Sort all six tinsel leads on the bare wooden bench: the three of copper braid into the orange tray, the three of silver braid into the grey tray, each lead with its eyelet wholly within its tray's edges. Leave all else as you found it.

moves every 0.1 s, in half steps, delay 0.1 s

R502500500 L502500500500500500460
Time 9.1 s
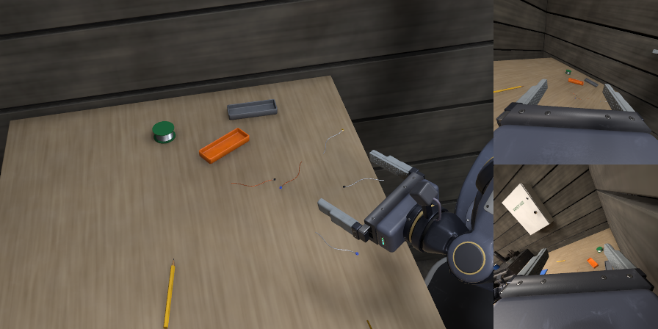C542 R550633548407507463469541586110e675608544 L527670431434507575573481566110e601605419

L502508502496502499460
L506522503487504496460
R500498500 L508538503479508491500
L511552505472510487500
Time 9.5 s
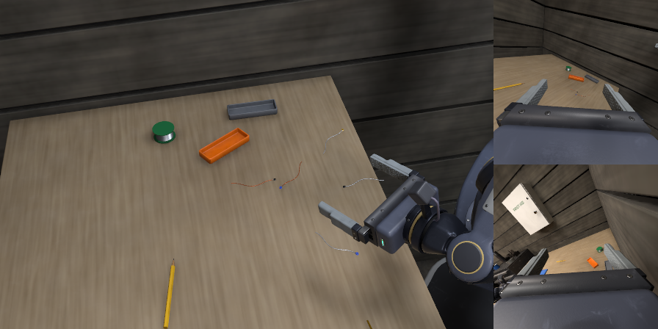C542 R550633548407507463469541586110e675608544 L528674431436513576574484565104e601605419

L513560506468512486460
L515562506468512486460
L513562506466512486460
L513562506466514486460
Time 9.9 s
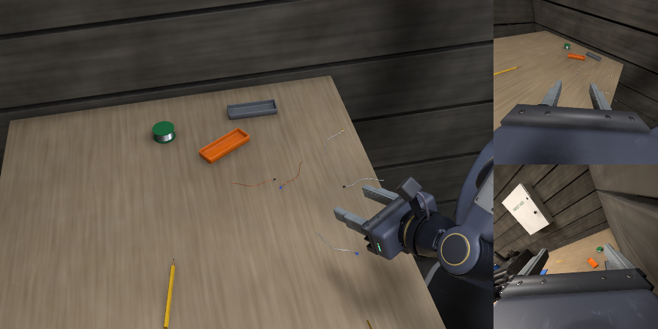C542 R549633548407507463469541586110e675608544 L530686432445536575578490562047e601605419

L515562506466514486500
L515562506466514488500
L515562506466514488500
L513558504470514490500
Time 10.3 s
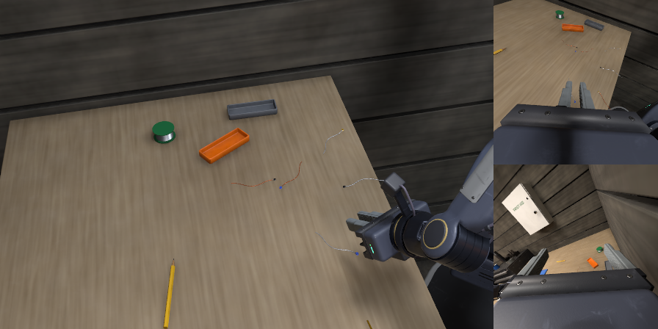C542 R549633548407507463469541586110e675608544 L533700434457558569584497555014e601605419

L510554503479512493500
L506552503487506496500
L503542506494502497500
L501532506
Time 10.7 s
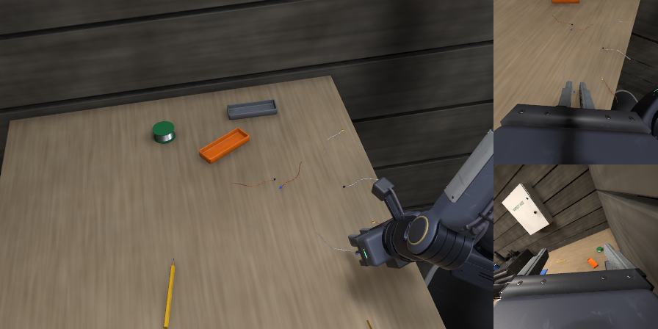C542 R549633548407507463469541586110e675608544 L535711435465569563587500549014e596605417

L501520504
L500512502
hold
L502502500
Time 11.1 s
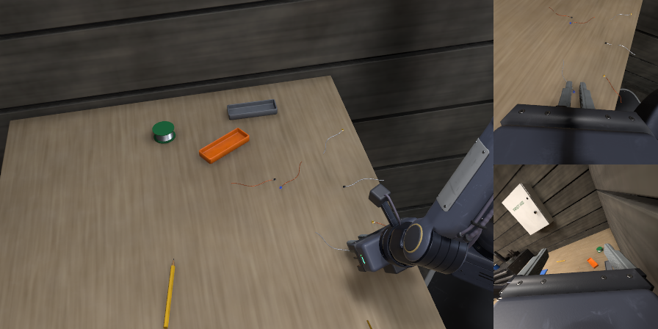C542 R549633548407507463469541586110e675608544 L534715436465570563587500549014e591606415

L502500500
hold
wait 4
L502498500
hold
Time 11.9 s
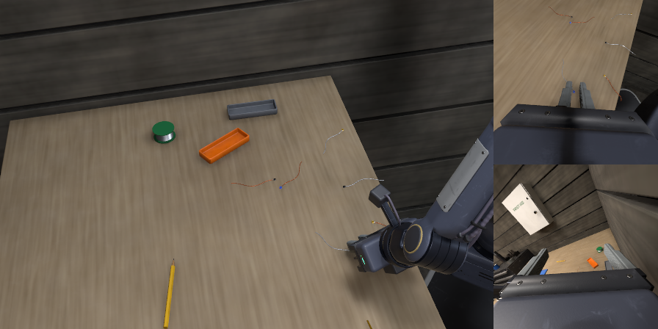C542 R549633548407507463469541586110e675608544 L534715436465570563587500549014e590606415

hold
hold
L500506500
L500514498
L500516498
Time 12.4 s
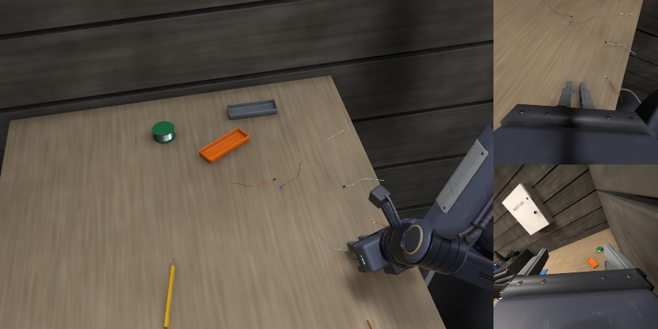C542 R549633548407507463469541586110e675608544 L534716436465570563587500549014e590607415

L500512498
hold
hold
hold
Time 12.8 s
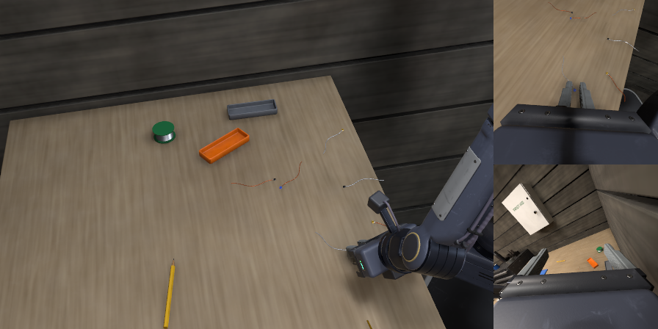C542 R549633548407507463469541586110e675608544 L534718435465570563587500549014e586607414

L502500500500500500486
hold
hold
hold
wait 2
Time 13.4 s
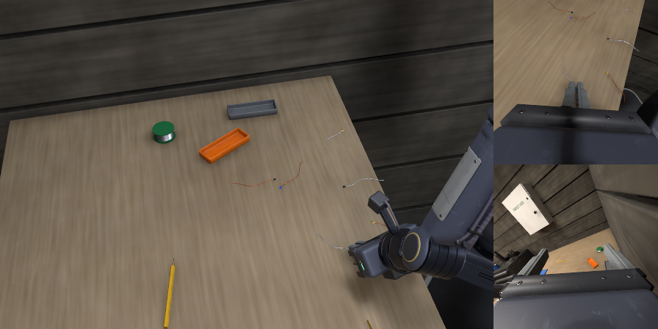C542 R549633548407507463469541586110e675608544 L534718435465570563587500549003e586607414

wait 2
L500474500
L500444500
L502416502
L501404504
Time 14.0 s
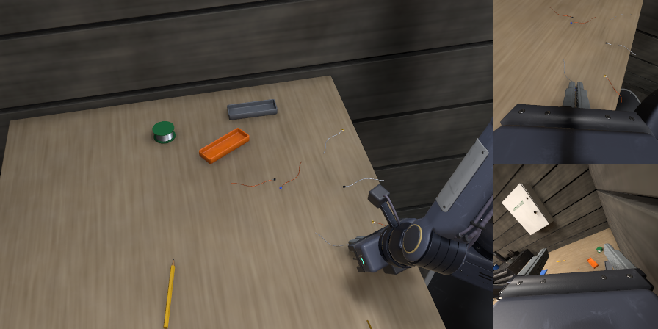C542 R549633548407507463469541586110e675608544 L534713435465570562587500549003e593606416

L490400519
L479412541502500502500e565502522
L466444569504500503500
L455476588
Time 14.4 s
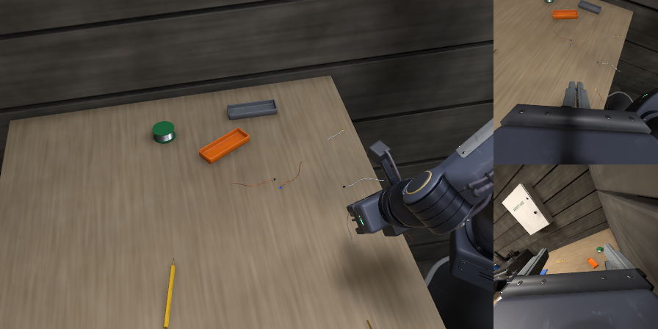C542 R550633548407507463469541586110e675608544 L532693440465570562587500549003e612605421

L448494599504502501500
L448498601506502503500
L448498599
L448498599504500503500
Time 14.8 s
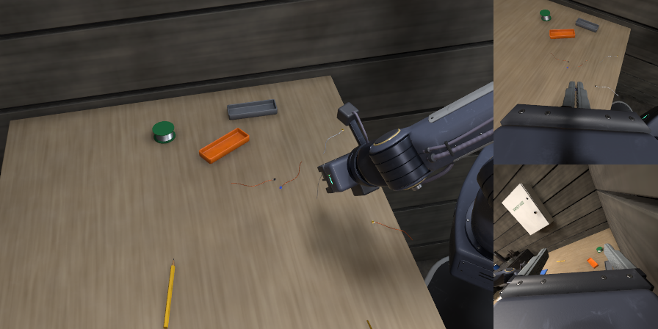C542 R549633548407507463469541586110e675608544 L522690459465568565588500548003e606605417

L448500601504500503500
L450500599504500503500
L448500601504500503500
L448500599504500503500
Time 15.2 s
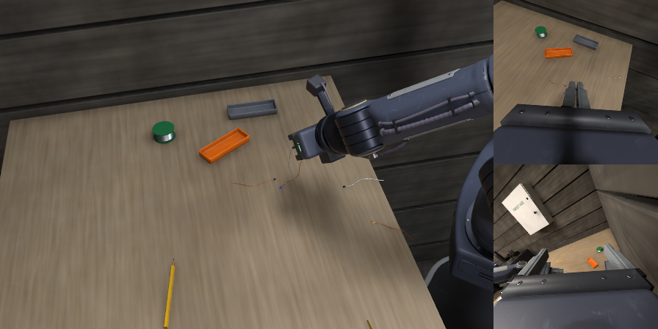C542 R549633548407507464469541586110e675608544 L511690480464565567588500548003e590607414

L448500597504500501500
L448498597504500501500
L448498601504502503500
L450500599
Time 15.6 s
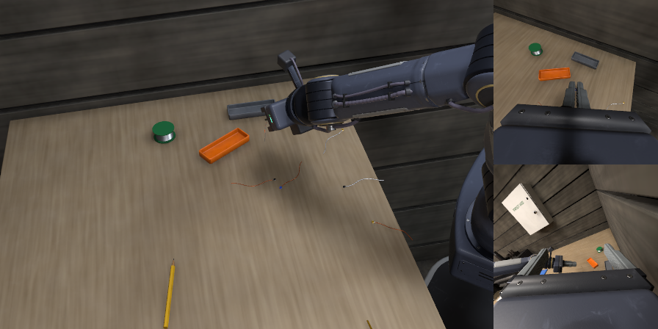C542 R549633548407507464469541586110e675608544 L500690501464563569588500547003e570611416

L450500599504500503500
L450500597
L455502586502500502500
L461504576502500502500
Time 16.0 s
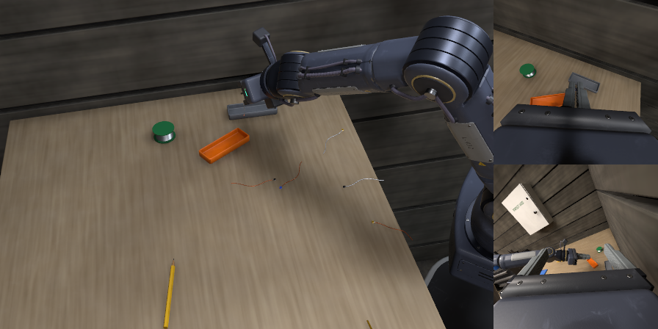C542 R549633548407507464469541586110e675608544 L489690522463561571589500547003e556616429

L472512552502500504500
L480518533
L490516515
L499512504
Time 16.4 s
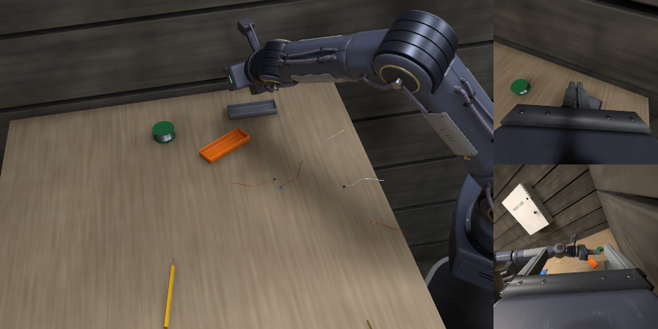C542 R549633548407507463469541586110e675608544 L482692535463559571589500546003e549620440

hold
L502502498
hold
hold
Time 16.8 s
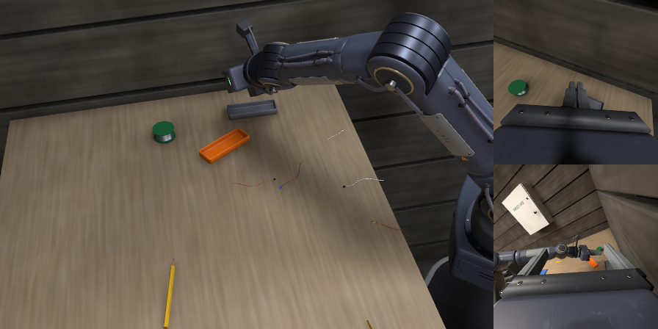C542 R549633548407507463469541586110e675608544 L482694535462559571589500546003e548621440

hold
hold
L506518501
L514538502
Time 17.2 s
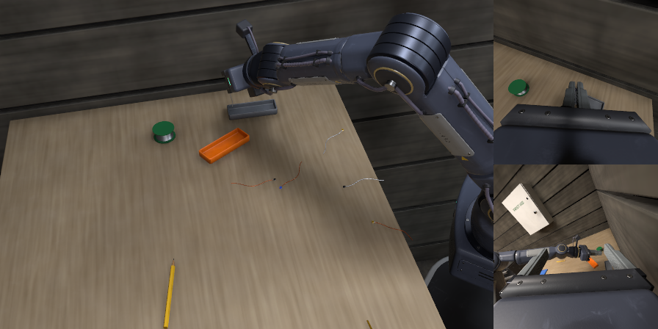C542 R549633548407507463469541586110e675608544 L482694535462559571589500546003e548621440

L534546510
L555538517
L567534522
L567536522
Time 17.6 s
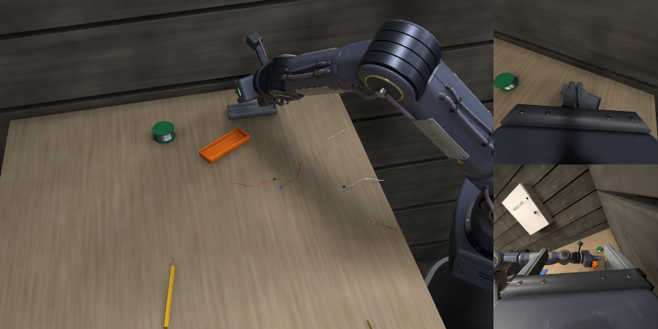C542 R549633548407507463469541586110e675608544 L488702537462559571589500546003e545624440

L548546516
L523550509
L504546503
L494534499
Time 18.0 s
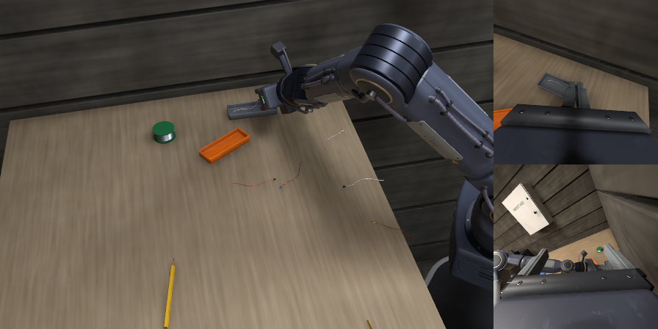C542 R549633548407507463469541586110e675608544 L498712541462559571589501546003e541627442

L494516499
L498504498
hold
hold
